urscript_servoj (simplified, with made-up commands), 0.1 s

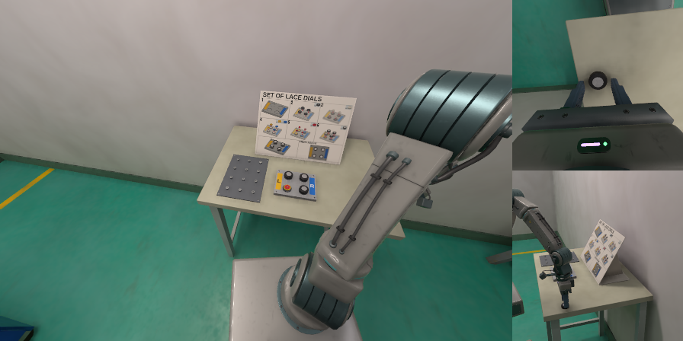R joints 31 20 -27 116 12 46 -52, 313 -354 29, 0 -1 -100, 23 97 -1, 49. Torso joints 422. Base. Camera 2 147 582, 67 -3 -74, -4 -100 0
servoj([0.5486, 0.3575, -0.4730, 2.0190, 0.2158, 0.8075, -0.9121])
rq_move(140)
set_torso([0.422])
set_base([0.000, 0.000, 0.0000])

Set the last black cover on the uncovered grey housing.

servoj([0.5544, 0.3721, -0.4664, 2.0284, 0.2268, 0.7857, -0.9202])
set_base([0.000, 0.000, 0.0002])
